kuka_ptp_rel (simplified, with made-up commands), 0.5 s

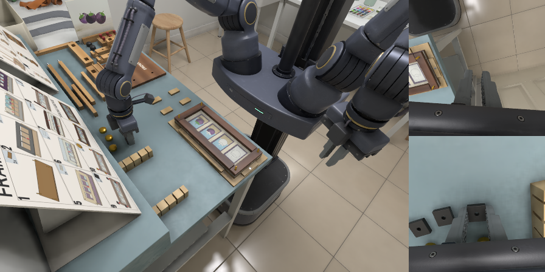R joints -2 60 0 77 -27 47 30, 567 -163 14, 0 0 -100, 15 99 0, 25. L joints 30 -4 13 123 -22 56 -25, 305 329 215, 1 0 -100, 35 94 0, 13. Torso joints 538. Base. Camera 742 344 634, -47 -44 -77, -74 67 7

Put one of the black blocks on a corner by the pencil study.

R: PTP_REL {A1 -2.74, A2 -6.31, A3 0.72, A4 1.84, A5 1.46, A6 5.18, A7 0.50}
R: GRIP(13.8)
